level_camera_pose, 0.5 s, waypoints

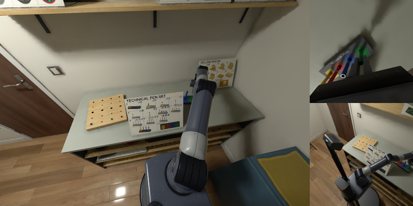R 361 660 696, 1 100 -1, 95 -1 -30, 13. Base. Head -9 49. Camera 1598, 0 76 65, 100 0 0
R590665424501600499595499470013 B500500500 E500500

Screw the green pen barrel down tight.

R590665424501600500519500402000
